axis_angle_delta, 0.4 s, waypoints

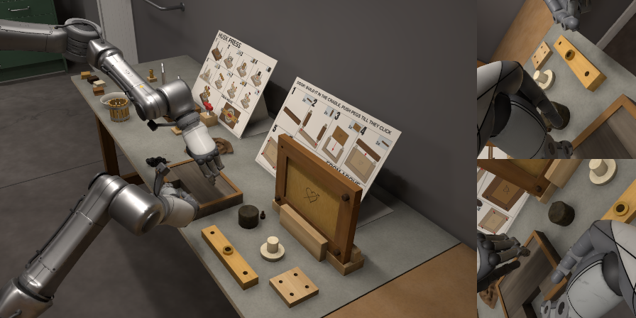R 528 -200 152, 28 93 -23, 69 -36 -63, 13, tips 15 30 134, 17 71 135, 7 47 80, -11 43 71. L 649 -128 110, 27 -2 -96, 5 100 0, 10, tips 15 -31 134, 16 -67 135, 7 -47 81, -11 -44 71. Base. Camera 212 -1024 791, 43 73 -53, 86 -51 0

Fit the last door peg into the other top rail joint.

right position: -0.1 0.4 0.2; rotation: -0.77 -0.49 0.41 0.2; thumb: 0.0 0.0 0.0; index: 0.0 0.0 0.0; middle: 0.0 0.0 0.0; ring: 0.0 0.0 0.0
left position: -0.2 0.3 0.2; rotation: -0.80 -0.60 0.03 0.2; gripper: 1.0; thumb: 0.0 -0.1 0.0; index: 0.0 -0.2 0.0; middle: 0.0 0.0 0.0; ring: 0.0 0.0 0.1
base: 2.1 -1.8 0.0
